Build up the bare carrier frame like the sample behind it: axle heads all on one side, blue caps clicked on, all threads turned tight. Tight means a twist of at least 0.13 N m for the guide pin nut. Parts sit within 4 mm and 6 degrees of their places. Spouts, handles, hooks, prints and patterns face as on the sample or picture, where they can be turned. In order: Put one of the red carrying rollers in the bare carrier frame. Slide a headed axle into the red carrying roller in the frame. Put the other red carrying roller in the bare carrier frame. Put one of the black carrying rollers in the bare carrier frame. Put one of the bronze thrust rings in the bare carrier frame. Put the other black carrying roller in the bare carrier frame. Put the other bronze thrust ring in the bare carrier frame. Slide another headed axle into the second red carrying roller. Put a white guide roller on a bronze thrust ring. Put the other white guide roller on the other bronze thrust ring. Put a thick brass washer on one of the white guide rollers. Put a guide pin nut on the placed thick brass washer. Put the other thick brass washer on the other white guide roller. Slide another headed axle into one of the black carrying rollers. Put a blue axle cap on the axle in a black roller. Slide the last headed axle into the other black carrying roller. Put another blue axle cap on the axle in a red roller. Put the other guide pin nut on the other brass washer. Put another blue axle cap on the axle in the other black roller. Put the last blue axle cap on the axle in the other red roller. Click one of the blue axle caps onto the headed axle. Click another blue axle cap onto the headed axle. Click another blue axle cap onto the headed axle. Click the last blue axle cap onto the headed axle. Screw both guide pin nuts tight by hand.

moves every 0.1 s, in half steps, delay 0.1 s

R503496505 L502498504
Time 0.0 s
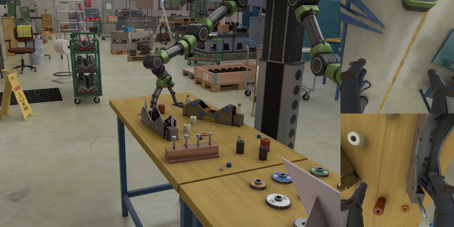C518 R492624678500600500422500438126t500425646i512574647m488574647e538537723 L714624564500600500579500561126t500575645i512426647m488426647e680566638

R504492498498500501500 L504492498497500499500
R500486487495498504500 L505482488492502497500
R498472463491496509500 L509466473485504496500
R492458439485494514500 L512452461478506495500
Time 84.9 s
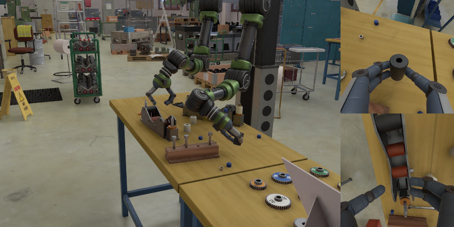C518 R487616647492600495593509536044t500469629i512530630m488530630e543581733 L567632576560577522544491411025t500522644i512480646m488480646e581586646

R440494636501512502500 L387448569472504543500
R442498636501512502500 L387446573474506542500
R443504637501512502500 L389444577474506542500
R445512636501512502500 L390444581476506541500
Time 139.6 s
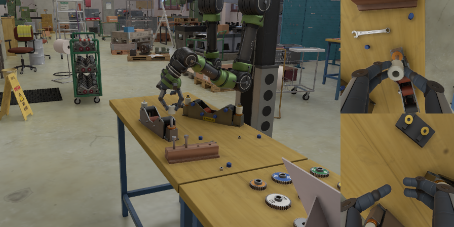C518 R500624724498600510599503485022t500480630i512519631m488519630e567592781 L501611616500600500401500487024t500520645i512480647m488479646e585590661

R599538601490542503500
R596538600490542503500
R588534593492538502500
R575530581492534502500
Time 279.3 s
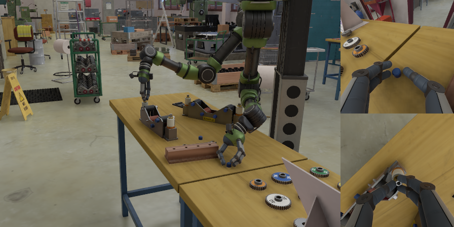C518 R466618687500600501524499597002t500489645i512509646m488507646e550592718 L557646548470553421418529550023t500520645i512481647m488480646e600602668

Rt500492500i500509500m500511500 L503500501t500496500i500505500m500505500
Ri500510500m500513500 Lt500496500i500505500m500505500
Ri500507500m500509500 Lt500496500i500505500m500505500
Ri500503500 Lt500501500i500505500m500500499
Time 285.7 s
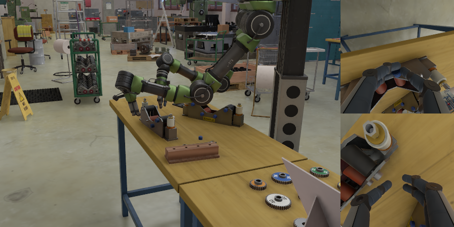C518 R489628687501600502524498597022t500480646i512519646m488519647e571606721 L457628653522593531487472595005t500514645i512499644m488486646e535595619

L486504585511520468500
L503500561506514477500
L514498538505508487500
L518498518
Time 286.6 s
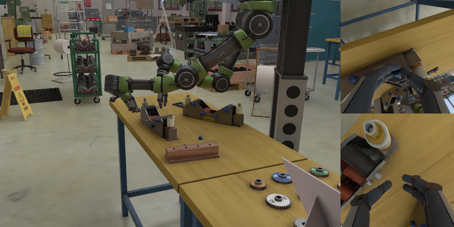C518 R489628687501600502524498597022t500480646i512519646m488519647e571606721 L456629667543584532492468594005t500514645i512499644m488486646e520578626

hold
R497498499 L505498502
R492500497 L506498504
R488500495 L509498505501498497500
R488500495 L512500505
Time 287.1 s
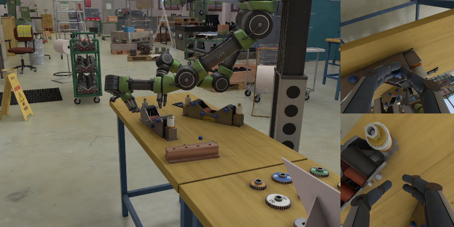C518 R488628687501600502524498597022t500480646i512519646m488519647e571605721 L456629668543584533492468594005t500514645i512499644m488486646e520579626

R491498495 L514500506
R494498496 L514500506
L514498506
L514498506
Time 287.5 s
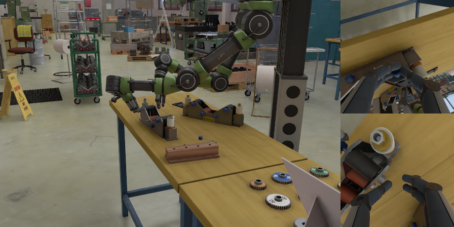C518 R487629686501600502524498597021t500481646i512519646m488519647e569605720 L458630668544584533491467594005t500514645i512499644m488486646e521581626

Rt500499500 L514498506
L514498506
L514498506
Rt500498500 L512498505
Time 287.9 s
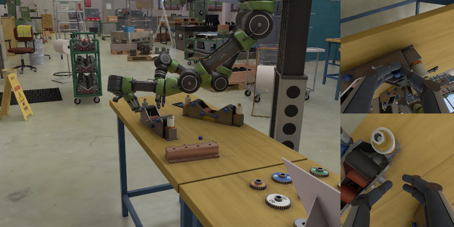C518 R487629686501600502524498597020t500481645i512519646m488519647e569605720 L460629669544584533491467594005t500514645i512499644m488486646e523583627

hold
Rt500497500 Lt500495499m500510496
hold
Rt500497501
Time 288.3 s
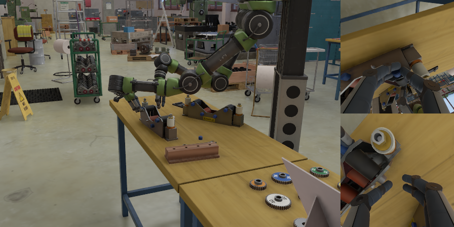C518 R487629686501600502524498597020t500481645i512519646m488519647e569605720 L460629670544584533491467594004t500513645i512499644m488486646e524584627

hold
Rt500496501
hold
Rt500496501
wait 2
Lt500498499m500505498
Lt500499500m500501500
Lt500502500i500498500m500499500
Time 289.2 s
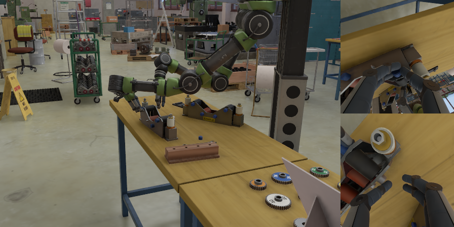C518 R487628686501600502524498597021t500480645i512519646m488519647e569605720 L460629670543584533491467594004t500513645i512499644m488485646e524584627

Rt500496502 Lt500503500i500497500m500498500
Lt500505500i500495500m500497499
Lt500510500i500486501m500492499
Rt500496501 Lt500514501i500483502m500490500
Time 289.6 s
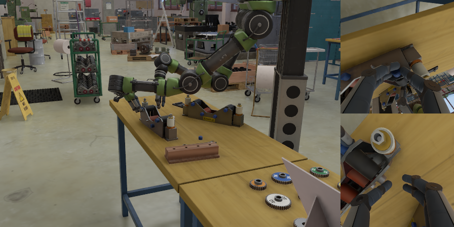C518 R487628686501600502524498597021t500480646i512519646m488519647e569605720 L460629670543584533491467594008t500514645i512496644m488483646e524584627

Lt500515501i500485502m500494501
Lt500514502i500490502m500499501
Lt500513502
Rt500495501 Lt500512502
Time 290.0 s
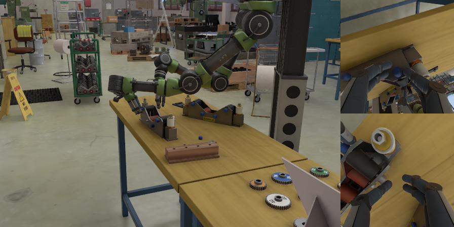C518 R487628686501600502524498597021t500481646i512519646m488519647e569605720 L460629669543584533490467594028t500522644i512480646m488475647e524584627

Lt500512502
L504496505t500512502i500499500
Rt500494501 L501492502t500512503
L492484497
L485476492
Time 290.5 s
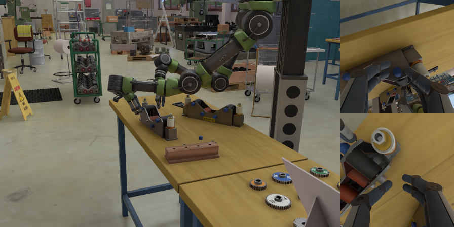C518 R487628686501600502524498597021t500481646i512519646m488519647e569605720 L460629669543584533490468594033t500526645i512477647m488476647e524583627

L479474488t500498500
L480478486t500491499
L486486489
Rt500497500 L495492494t500494499
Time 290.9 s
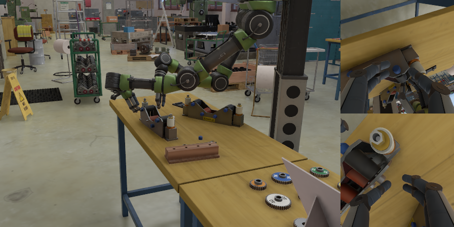C518 R487628686501600501524498597023t500478646i512519646m488519647e569605720 L457626668544584533491467594039t500533647i512477647m488476647e520579626

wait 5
Rt500497501
hold
hold
R509496505 L501498497497496504500
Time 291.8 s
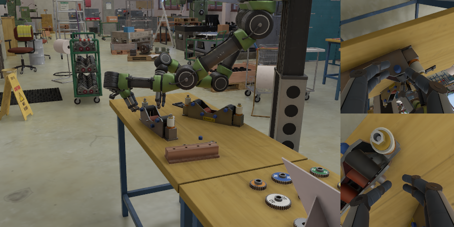C518 R487628686501600502524498597022t500480645i512519646m488519647e569605720 L456625667544584533491467594032t500525645i512477647m488476647e519578626

R517490507499500503500 L499496494493494508500
R525474510498500510500t500497501 L499492489486488518500
R529458508495500518500t500501500 L502488486481482525500
R527446505494500523500t500503500 L507484483477478531500
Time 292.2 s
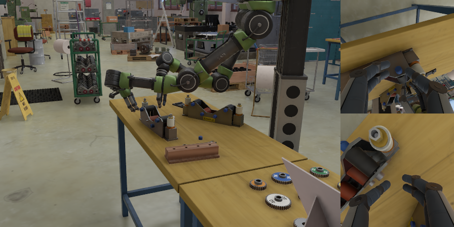C518 R488626687498600501524500597025t500477646i512519646m488519647e571606721 L455624666538587531489471595032t500525645i512477647m488476647e522581626

R521442503494500525500 L512482479477474534500
R513452500496500520500 L516482479476474537500
R506464499498500514500 L522482476476474537500
L529484477476476537500
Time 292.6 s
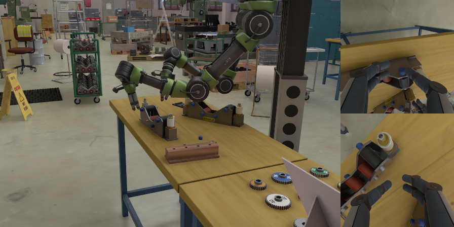C518 R491618687485599498523506597022t500480646i512519646m488519647e576608722 L456622662516596523479481596032t500525645i512477647m488476647e533592625

R503490501 L540484476476476537500
R503496501 L552486474476476537500
L563486474474476537500
L577488471474478537500
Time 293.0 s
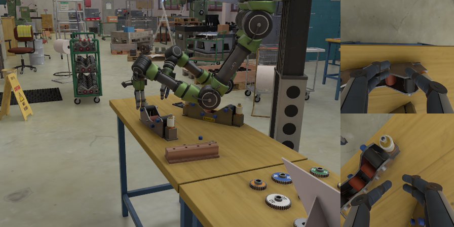C518 R491616687483599498523506597022t500480646i512519646m488519647e576608722 L462620657493599510469489595032t500525645i512477647m488476647e546602626

L588488470472480538500
L603490469472482538500
L616492472469484537500
L631498480467488536500
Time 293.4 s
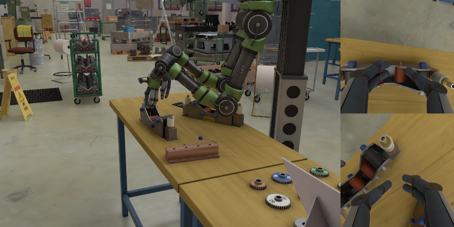C518 R491616687483599498523506597022t500480646i512519646m488519647e576608722 L475618652472596493460495592032t500525645i512477647m488476647e567611626

L641504487467492536500
L647514486466496535500
L646524480465498533500
L641534469466502530500
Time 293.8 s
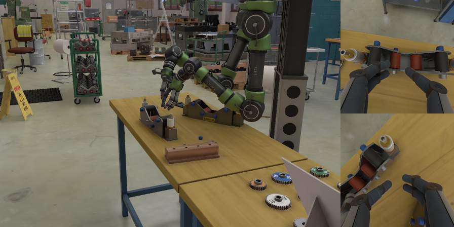C518 R491616687483599498523506597022t500480646i512519646m488519647e576608722 L497619649454585474456504590032t500525645i512477647m488476647e595615620

L635542458467506528500
L629548445469510524500
L624550435469512522500
L619552424471516519500
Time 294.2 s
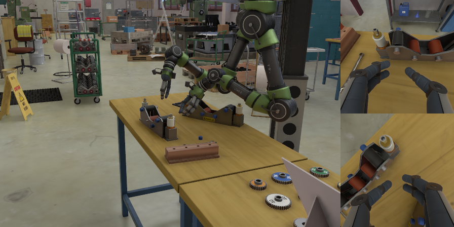C518 R491616687483599498523506597022t500480646i512519646m488519647e576608722 L519625642441571461458514590032t500525645i512477647m488476647e622608599

L611550417470518517500
L596546415476518514500
L581538420479518512500
L559528435484514508500
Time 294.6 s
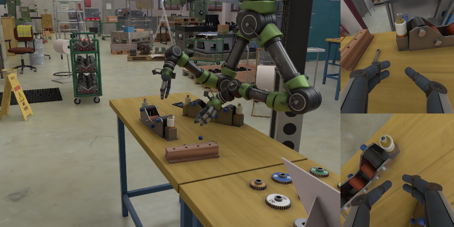C518 R491616687483599498523506597022t500480646i512519646m488519647e576608722 L536633629431558458465524590032t500525645i512477647m488476647e633591572

L540518454487510506500
L521510474
L511504490496502502500
hold
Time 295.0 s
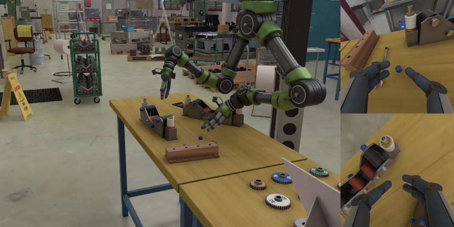C518 R491616687483599498523506597022t500480646i512519646m488519647e576608722 L542636622426553458469528591032t500525645i512477647m488476647e628579556

hold
hold
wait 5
L502498504
hold
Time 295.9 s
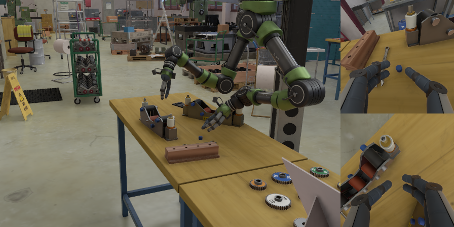C518 R491616687483599498523506597022t500480646i512519646m488519647e576608722 L542636622426553458469529591032t500525645i512477647m488476647e627579555

hold
hold
L493512499
L485526496
